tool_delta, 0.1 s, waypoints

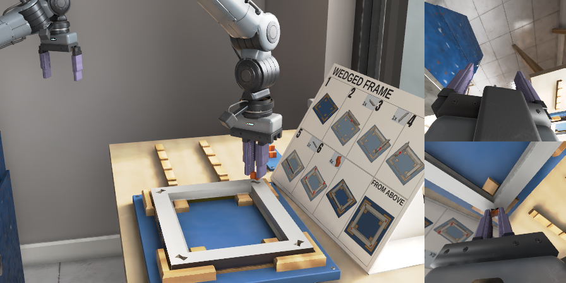R 87 462 1108, 0 100 0, -84 0 54, 17. L -440 377 1630, 0 100 0, 94 0 -34, 94. Base. Camera 1317, 0 34 94, 100 1 0

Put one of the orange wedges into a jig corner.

R500500515501500501483 L500500500 B500500500
